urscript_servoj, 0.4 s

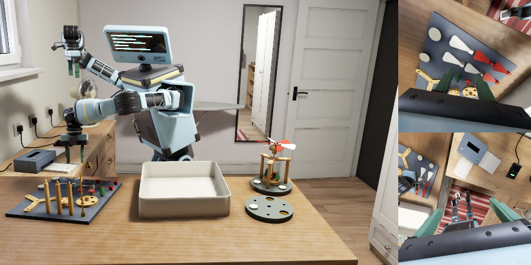R joints 138 28 -77 90 -61 115 -109, 412 -132 490, 0 0 -100, 0 -100 0, 110. L joints 114 30 -109 96 85 -82 132, 511 179 130, 9 20 -98, -91 41 0, 50. Torso joints 474. Base. Camera 864 1630 666, -56 -78 -27, -82 58 3
servoj([2.4003, 0.4853, -1.3488, 1.5622, -1.0616, 2.0079, -1.8974]) # right
rq_move(0) # right
servoj([1.9839, 0.5173, -1.9035, 1.6721, 1.4754, -1.4334, 2.3071]) # left
rq_move(139) # left
set_torso([0.474])
set_base([0.000, 0.000, 0.0000])

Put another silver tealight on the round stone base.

servoj([2.4045, 0.4836, -1.3469, 1.5602, -1.0600, 2.0097, -1.8959]) # right
servoj([1.8931, 0.2002, -1.9014, 1.2192, 1.4948, -1.4080, 2.1827]) # left
set_torso([0.473])
set_base([0.000, 0.000, 0.0001])
